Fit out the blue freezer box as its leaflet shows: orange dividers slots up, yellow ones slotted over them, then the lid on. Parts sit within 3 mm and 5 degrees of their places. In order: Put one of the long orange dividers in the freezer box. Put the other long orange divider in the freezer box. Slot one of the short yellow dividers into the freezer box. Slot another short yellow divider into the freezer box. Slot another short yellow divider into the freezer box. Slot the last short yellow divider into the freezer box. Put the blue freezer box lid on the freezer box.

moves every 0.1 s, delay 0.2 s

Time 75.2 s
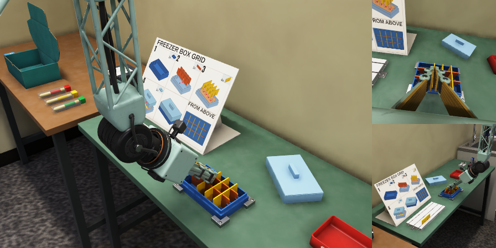C533 R515660426555570545563500423001e461484373

hold
hold
R500497500
R500491499
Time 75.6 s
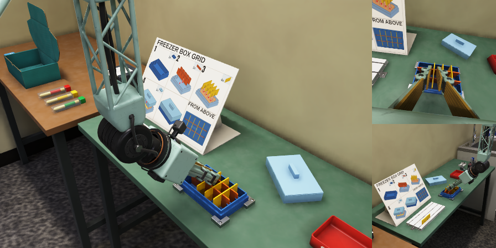C533 R515660426555570545563500423018e461484373

R499482501500499500500
R496474504500498500500
R489475510500494500500
R481481518500489500500
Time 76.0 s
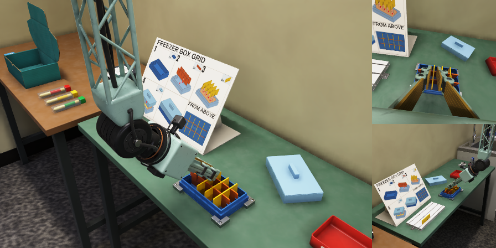C533 R515655427555570545564500423018e460481371

R475490525500484500500
R471494529500481500500
R469496530501480500500
R468497531501480501500
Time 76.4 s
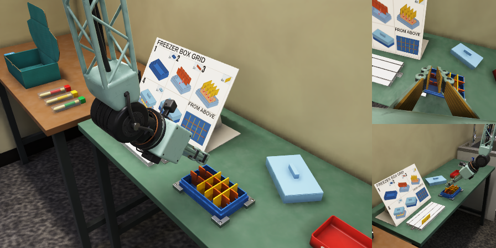C533 R507648435547570553576499435018e456474366

R468498530501479501500
R468498530501479501500
R468497530502479502500
R468497530502479502500
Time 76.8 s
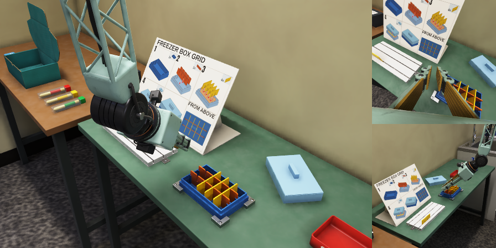C533 R494647447532570564590498457018e455473366

R468499529501478502500
R468500530501478502500
R468503530501479502500
R468505530501479502500
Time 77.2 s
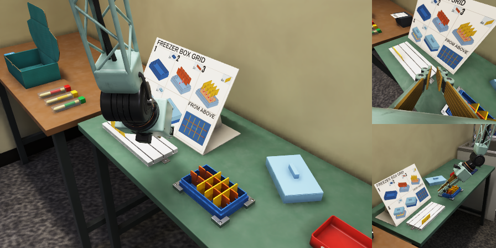C533 R481646460513570570599498484018e455474367

R468506530501479502500
R469506529502479502500
R468507529502479502500
R468507529502479502500
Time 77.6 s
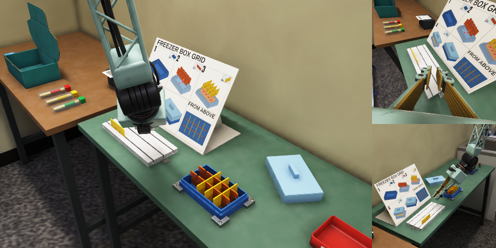C533 R468647473493570571599498511018e456478371

R468507529501479502500
R468507529501479501500
R469507529501480501500
R470506527501481502500
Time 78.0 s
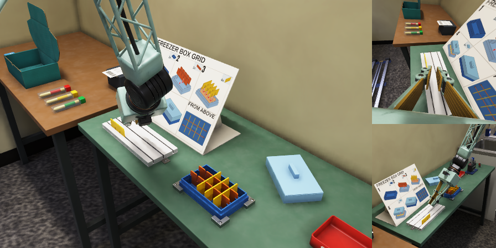C533 R455650485473569567592499539018e457486377

R475506522501484502500
R483505515501489502500
R490503508501494501500
R496501504
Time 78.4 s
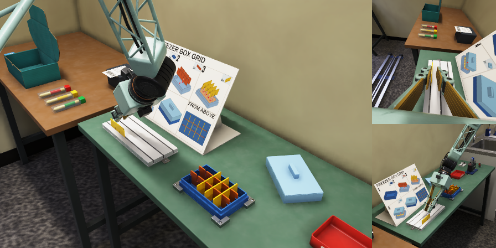C533 R444652496457569558580500560018e456495384

R497500501501499501500
R499501500
hold
hold
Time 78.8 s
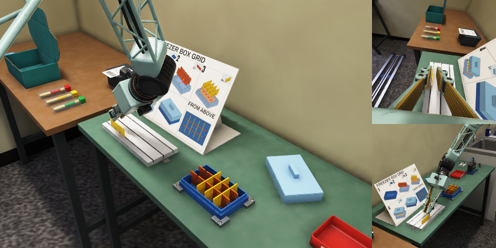C533 R443652497454568557578500563018e456498386

hold
hold
R499504501
R497508502
R496513504
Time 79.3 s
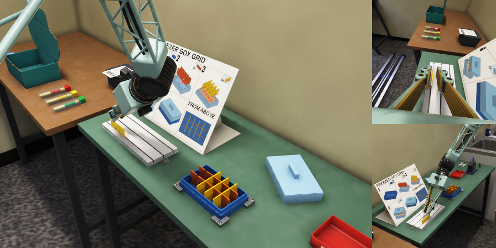C533 R443653497454568557578500563018e457498386

R495515505
R496514505
R497510503
R499505501
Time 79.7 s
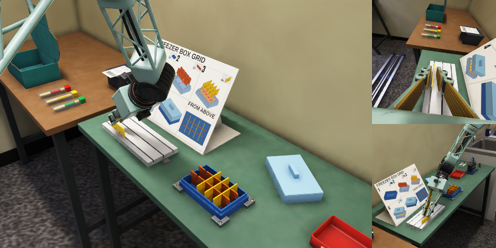C533 R441658499454568557577500563018e457502389

hold
hold
R500499500500500500482
hold
hold
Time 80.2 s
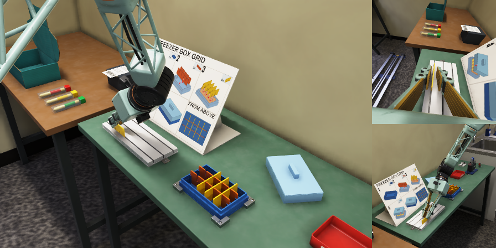C533 R441660499454568557578500563018e456505390

hold
hold
hold
R500499500
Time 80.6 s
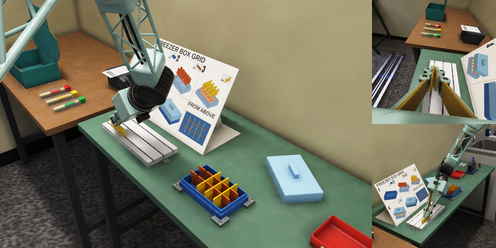C533 R441660499454568557577500563001e456504390

R500494500
R500487500
R500477499500501500500
R502470498500502500500
R508470492500505500500
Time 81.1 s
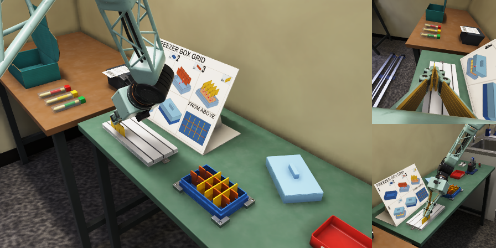C533 R441657500454568557578500563001e456503389

R515476486499509500500
R523485480500514500500
R528492474500517500500
R531496471500519500500
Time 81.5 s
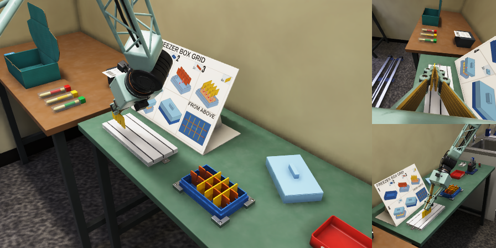C533 R444646496458568561582500557001e454492382

R531496471499520500500
R531497471498520499500
R531497471498520499500
R531497471499520499500
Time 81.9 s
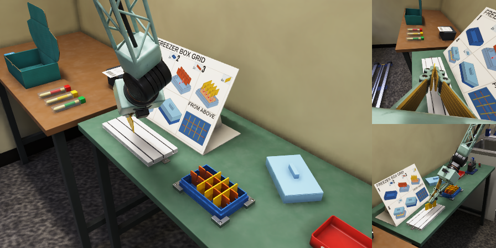C533 R456643485475567570594500533001e455482375

R531496471499521499500
R532497472499521499500
R532499472499521499500
R532502472498521499500
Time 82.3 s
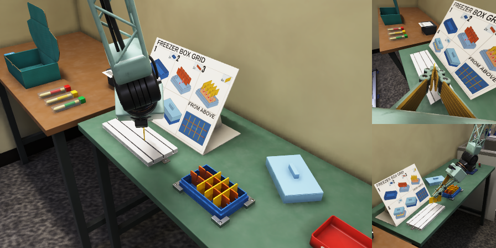C533 R468641472495567574600501506001e455476369

R532504471498521499500
R532505471499522498500
R532506471499522498500
R532506471499522498500
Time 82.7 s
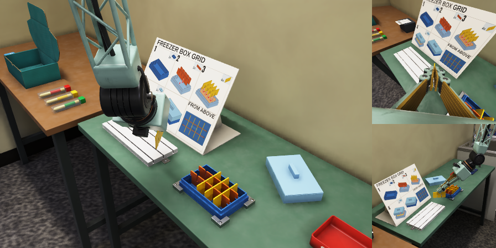C533 R481642460515568572598502478001e454472366

R532506471499522499500
R532505472499522498500
R531506472498522498500
R530506472499521498500
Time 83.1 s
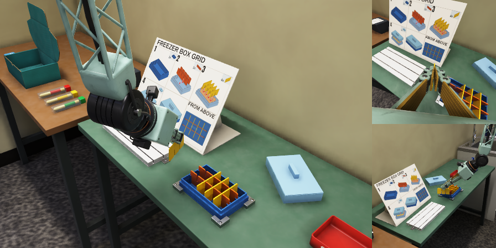C533 R494644448535568565587502451001e453472366

R528505474499520498500
R521504481499515498500
R513503489499511499500
R506502496499506499500
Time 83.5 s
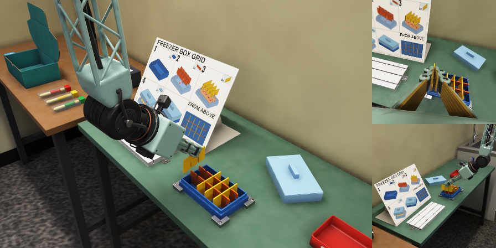C533 R506646436551568553571502429001e453473367

R503501499
hold
hold
hold
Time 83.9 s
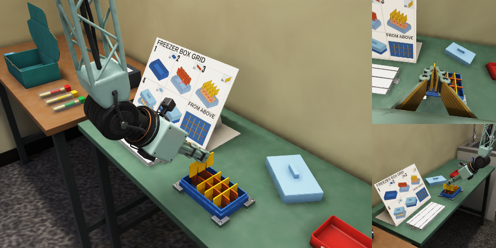C533 R510647432556568547564500423001e452474368

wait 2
R500503500
R500505500500501499500
R500508501
R500510500
